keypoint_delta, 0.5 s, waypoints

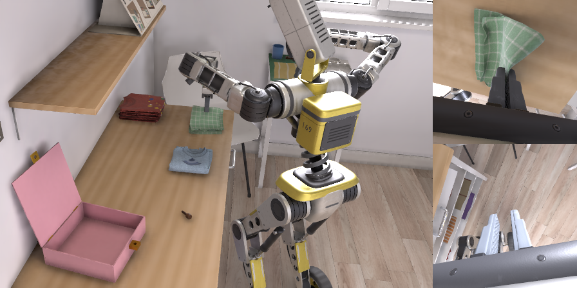R 409 751 1826, -16 95 25, 85 0 53, 18. L 13 909 1763, 0 100 -5, 3 5 100, 3. Base. Camera 1002, 3 53 85, 100 -6 0

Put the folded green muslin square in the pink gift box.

R500500499499500500500500500 L500535525500500504500500496 B500500500
